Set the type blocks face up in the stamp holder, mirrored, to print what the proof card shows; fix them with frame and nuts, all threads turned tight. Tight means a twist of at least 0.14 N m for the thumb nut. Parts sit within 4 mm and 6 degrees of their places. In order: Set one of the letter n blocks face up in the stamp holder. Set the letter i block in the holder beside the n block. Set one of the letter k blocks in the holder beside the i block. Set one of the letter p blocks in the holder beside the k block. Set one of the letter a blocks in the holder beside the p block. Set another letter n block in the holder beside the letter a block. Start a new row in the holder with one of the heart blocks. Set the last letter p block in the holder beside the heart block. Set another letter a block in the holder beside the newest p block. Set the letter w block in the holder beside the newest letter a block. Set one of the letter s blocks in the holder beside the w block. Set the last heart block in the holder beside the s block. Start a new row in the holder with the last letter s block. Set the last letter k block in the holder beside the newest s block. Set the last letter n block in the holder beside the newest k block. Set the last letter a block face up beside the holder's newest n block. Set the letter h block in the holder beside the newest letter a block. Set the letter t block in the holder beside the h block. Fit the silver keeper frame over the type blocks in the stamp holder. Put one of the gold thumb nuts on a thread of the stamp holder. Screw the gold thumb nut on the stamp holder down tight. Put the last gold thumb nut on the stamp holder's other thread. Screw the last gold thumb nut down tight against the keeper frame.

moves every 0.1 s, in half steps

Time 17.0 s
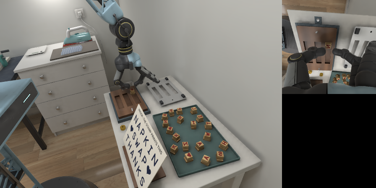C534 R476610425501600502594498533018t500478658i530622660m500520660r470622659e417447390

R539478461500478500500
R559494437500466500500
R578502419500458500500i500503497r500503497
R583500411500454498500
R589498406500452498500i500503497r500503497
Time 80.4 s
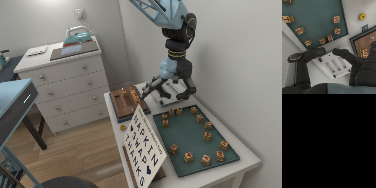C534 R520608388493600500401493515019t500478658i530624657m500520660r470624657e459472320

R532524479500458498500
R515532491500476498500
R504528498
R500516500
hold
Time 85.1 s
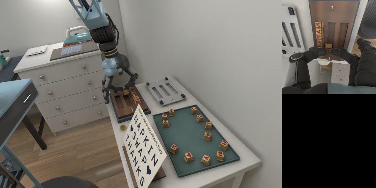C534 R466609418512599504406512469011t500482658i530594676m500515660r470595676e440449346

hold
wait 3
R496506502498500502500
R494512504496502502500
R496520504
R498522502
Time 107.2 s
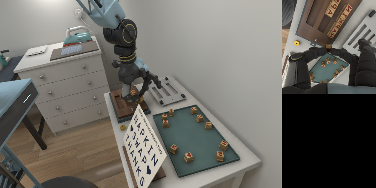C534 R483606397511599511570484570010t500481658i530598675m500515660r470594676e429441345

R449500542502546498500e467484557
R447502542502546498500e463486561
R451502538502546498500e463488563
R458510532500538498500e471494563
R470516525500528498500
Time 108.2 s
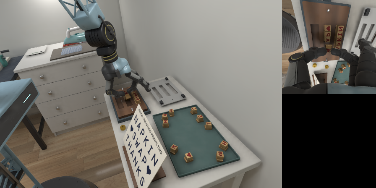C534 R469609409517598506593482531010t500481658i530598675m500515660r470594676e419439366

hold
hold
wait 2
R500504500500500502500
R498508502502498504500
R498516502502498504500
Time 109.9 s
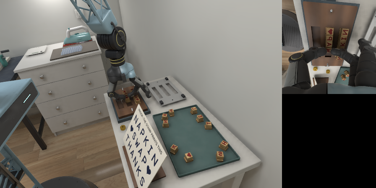C534 R469616410503600503594496533010t500481658i530598675m500515660r470594676e432446362

R500506504
Ri500497501
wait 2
R500500500
Rt500504498m500494498
Rt500501500i500501500m500499500
Rt500499500m500501500
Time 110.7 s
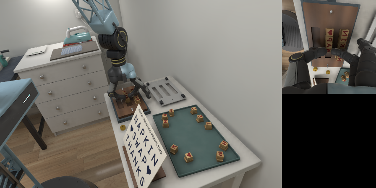C534 R469616410503600502594497533010t500481658i530595676m500515661r470594676e433447361

hold
Rt500498500i500499500m500502500
Rt500498500i500499500m500502500
Rt500497500i500503498m500505500r500504498
Ri500504498m500506500
hold
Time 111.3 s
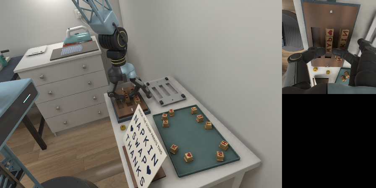C534 R469616410503600502594497533016t500479658i530596675m500518660r470596675e433447361

Rm500504501
Rm500503501
R500500500
hold
R500498500
R500490500m500501501
R500474500
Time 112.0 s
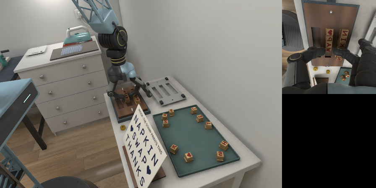C534 R469615410503600502594497533022t500478658i530598674m500522661r470598674e433446361

R504464496500502502500i500511494m500498500r500510495
R507460489500506502500i500516490r500518490
R522468476500518500500t500501500i500516490
R542482454500534500500i500514490r500516489
R565496432500550500500i500510493m500499500r500511492
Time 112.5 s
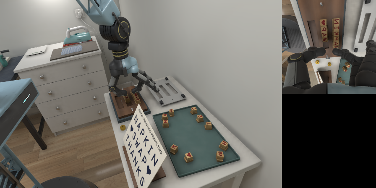C534 R475607403503600502599497516019t500478658i530618662m500520660r470619662e429442355

R581502413500564500500i500508494r500508494
R588500404500572500500
R592500402500574500500i500502498r500501499
R594500400500572500500
R592500402498572498500i500501499r500502498
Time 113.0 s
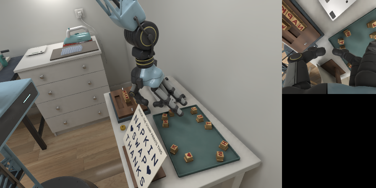C534 R498608379503600500589498454018t500478658i530622659m500520660r470623659e434445349

R592498402498572498500i500503497
R592500404498572498500
R592502402498572500500
R592500402498572500500e539532483
R592500402498572498500e541536483
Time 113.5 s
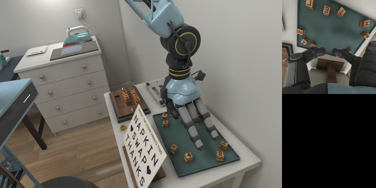C534 R519607356502600498549497413018t500478658i530622659m500520660r470623659e443451345

R592500400498574498500
R590502404498570500500
R585502411498566500500
R570510426498554498500
R548522448498538498500
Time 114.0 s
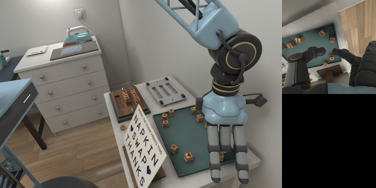C534 R542609332500600496487496401018t500478658i530622659m500520660r470623659e454463341

R526530472500522498500
R511528487
R504516498
hold
hold
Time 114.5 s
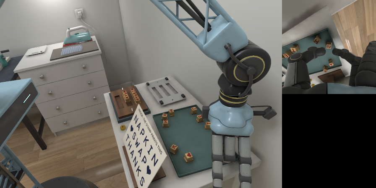C534 R545614329500600496481496402018t500478658i530622659m500520660r470623659e458468341

R498500500
hold
hold
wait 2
R500516498
R500530496
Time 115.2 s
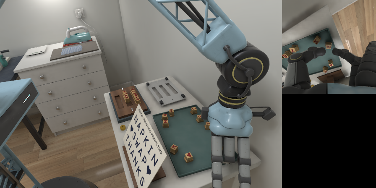C534 R544615329500600496481496402018t500478658i530622659m500520660r470623659e458468341

R500532496
R500518498
R500508498
R500506500t500502500i500503497m500498500r500502498
R500504500t500505500m500495500
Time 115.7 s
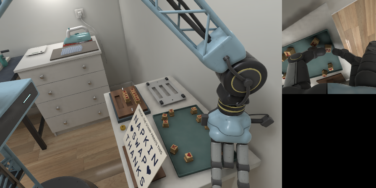C534 R545619328500600496481496402018t500478658i530622659m500519660r470623659e461471340

Rm500495500
Rt500504500i500503497m500495500
Rt500500499m500498499
Rt500502498i500501499m500494497r500501499
Rt500505496i500498502m500490494r500497503
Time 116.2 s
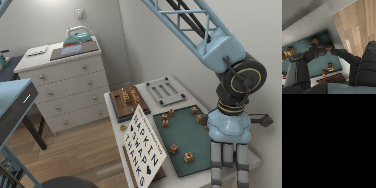C534 R544620328500600496481496402011t500481658i530620661m500515660r470621660e461471340

Rt500507496i500494505m500489494r500493506
R500498500t500508496i500492506m500488494r500491507
R500482500i500492506r500492506
R500462500i500494504r500494505
R496440502498498500500i500494504r500495503
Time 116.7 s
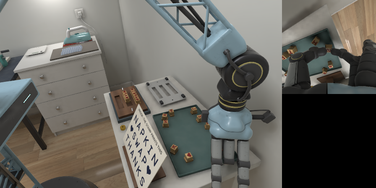C534 R545616328500600496481496402010t500481658i530611668m500515660r470611668e459469340

R491430509498494500500
R474446526498480500500t500507496i500495503m500489494e464458503
R456472546498464502500
R433492568496446502500i500497502
R419498587496434500500i500497502
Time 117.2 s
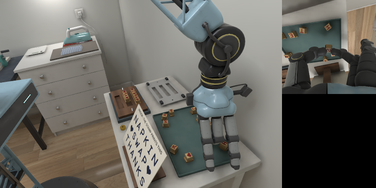C534 R536606337501600494505494400010t500481658i530605672m500515660r470602674e450459343

R405498594494426499500m500490495
R406498596494424498500i500499500
R406500596496426498500
R406500596496426500500
R405500594496426498500i500497501r500506496
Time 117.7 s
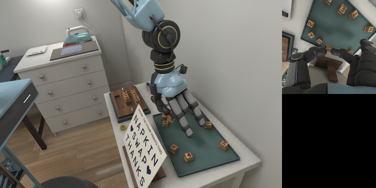C534 R510605364508599492570488430010t500481658i530603673m500515660r470602674e436447351

R407500594496426498500e455468518
R405500594498426498500i500495502
R407500594498426496500i500495502
R407500594500426496500
R407500594500426496500
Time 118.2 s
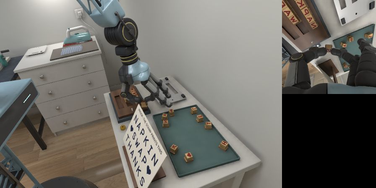C534 R486606389516599498598484489010t500481658i530596676m500515660r470603674e424440357

R413500586500430498500
R422504577500438498500
R443510557502454498500
R465516537502472500500
R483518517502486500500
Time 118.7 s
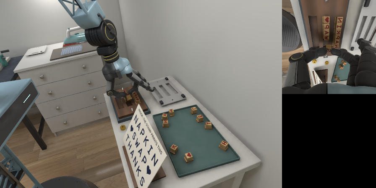C534 R471608404518598505593482530010t500481658i530595676m500515660r470603674e418437363

R497514506
hold
R502502498
R500500498
hold
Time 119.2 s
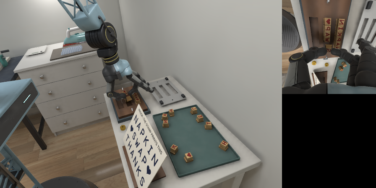C534 R471609404518598506593482531010t500481658i530595676m500515660r470603674e420438364

hold
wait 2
R498502500502500502500
R496506502504498504500
R498516502
R498524502
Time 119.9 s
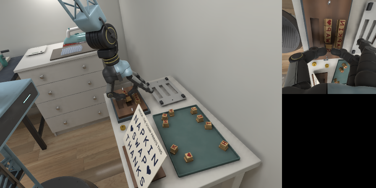C534 R470610404516598508593482532010t500481658i530595676m500515660r470603674e422439362

R498524502
R498516502
R496506500
R496504498500500502500
R498504500497500508500
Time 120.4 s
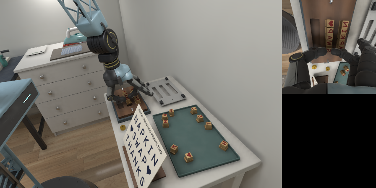C534 R470614405516598508593483532010t500481658i530595676m500515660r470603674e424441365

R504504500495500516500
R504506504494500519500e546522468
R504504504496500518500
R500506506497500512500
R502506502
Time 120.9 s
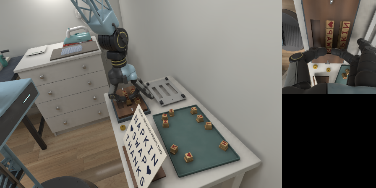C534 R470616406502600503595497532010t500482658i530595676m500515661r470603674e433446358

hold
hold
hold
Rt500505497m500493496r500504497
Rt500502499m500497499r500502499
Rt500499500m500501500r500501500
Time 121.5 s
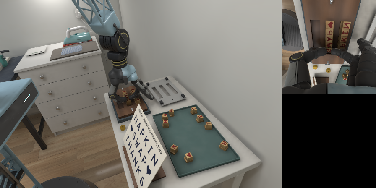C534 R470616406502600503595497532010t500482658i530595676m500515661r470602674e434446358

hold
Rt500498500
Rt500498500m500502500r500499500
Rt500496500i500505497m500504500r500504498
Rt500497500m500504500r500503499
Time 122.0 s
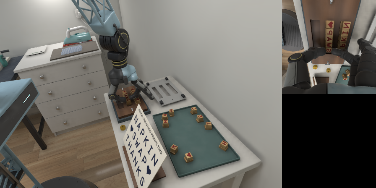C534 R470616406502600503595497532016t500479658i530597675m500518660r470604672e434446359

Rm500504500r500501500
Rm500504500r500501499
Ri500501500
hold
R500498500m500502501r500500501
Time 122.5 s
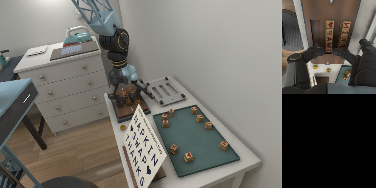C534 R470616406502600503595497532020t500477658i530601673m500521660r470606671e434446359

Rr500498502
R500494500m500501501r500499501
R500482500i500504498m500499500r500504497
R502468500t500501500i500511494m500498500r500510493
R508460495i500515491r500507495
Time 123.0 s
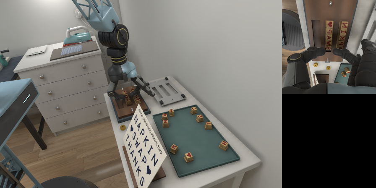C534 R470612406502600503595497532020t500477658i530608670m500521661r470609670e431444357

R519462490i500515490r500513490
R544476478i500512491r500509493
R569490466i500508493
R592500452500502500500i500505495r500505496
R604502443i500503497r500505496
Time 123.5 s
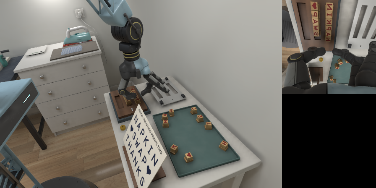C534 R486607398502600503595497531019t500478658i530623658m500520661r470617664e434445349

R603500435498502498500r500505496
R597500430r500505496
R586498425498502498500r500505495
R579500417r500504496
R569500410500502498500r500504496
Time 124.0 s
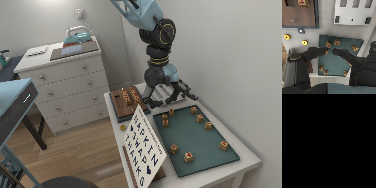C534 R509607378502600502595497530019t500478658i530624657m500520661r470620661e442451338

R558500405500502498500r500503497e513516441
R546498398498504498500e507510439
R537498391e501506442
R527500383r500503497
R520502380500502498500r500503497
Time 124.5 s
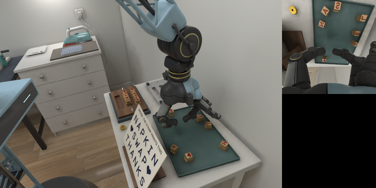C534 R519607351503600501596497528019t500478658i530624657m500520661r470618663e444454322

R514502382r500503497
R509504393498502498500r500507494
R506516421
R504526450r500508493
R502530478r500503497
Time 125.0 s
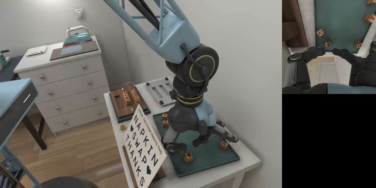C534 R521611330504600500596496528019t500478658i530624657m500520661r470625657e443455311

R499522492
R498512500
hold
hold
hold
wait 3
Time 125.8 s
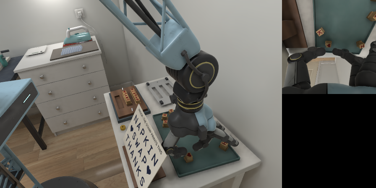C534 R521613330504600500596496527019t500478658i530624657m500520661r470625657e445457311

R500516502
R500532504502502500500
R500534504
R500520502
R500510502
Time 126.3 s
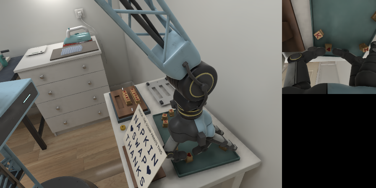C534 R521619330504600501596496526019t500478658i530624657m500520661r470625657e448460311

R500506500t500502500m500498500
R500504500t500505500m500494500
hold
Rt500504500m500495500
Rt500500499m500498499
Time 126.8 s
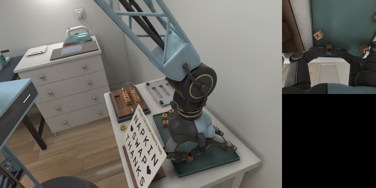C534 R521620331504600501596496527011t500482659i530624657m500515661r470625657e448461311

Rt500502498i500497502m500494497r500497503
Rt500505496i500494505m500490494r500493506
Rt500507496i500492506m500489493r500493506
R500496500i500492506r500492506
R500482500t500508496i500492506m500488494r500492506e491494491
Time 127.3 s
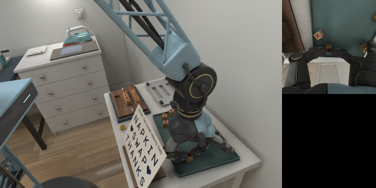C534 R521619331504600501596496527010t500481658i530615664m500515660r470616664e448460311

R500462500i500492505r500492506
R498440502i500492505r500492505
R497430512i500492505r500492505
R497446538502498500500t500507496i500493504m500489494r500492505
R496470571i500493504r500492505
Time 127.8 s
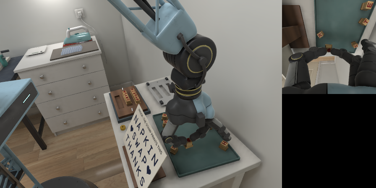C534 R521606336505600502596495527010t500481658i530604671m500515660r470604672e441453311

R493492605502498498500i500493504m500490495
R486498626504498496500
R475500631506498496500i500495503r500499500
R466500625506498496500
R453500616503498494500i500497502r500499500e487484557
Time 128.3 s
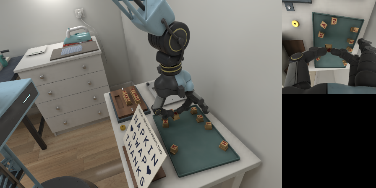C534 R516605367508600505595491528010t500481658i530596676m500515660r470599675e441451327

R441500609503498494500r500497501e481480556
R424498597506498496500
R411498588506498496500m500491495r500496501
R396500577506498496500
R387502570506498496500
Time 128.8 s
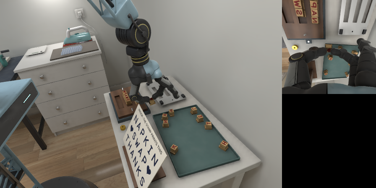C534 R497605388513599508595486529010t500481658i530595677m500515660r470594676e433444341

R386502558504498496500
R391504547504498496500
R417510535
R446516521
R477518510
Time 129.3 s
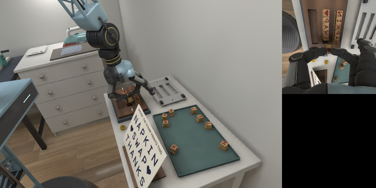C534 R473608399516598511594482530010t500481658i530595677m500515660r470594676e421437355

R492514503
R500508500
hold
hold
hold
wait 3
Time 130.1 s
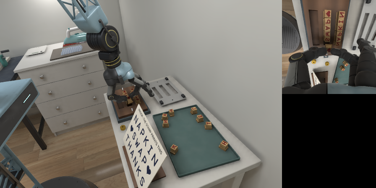C534 R472609399515598511594482530010t500481658i530595677m500515660r470594676e422438356

R498502502502500502500
R496506504504500504500
R498512502
R498516502
R497514506
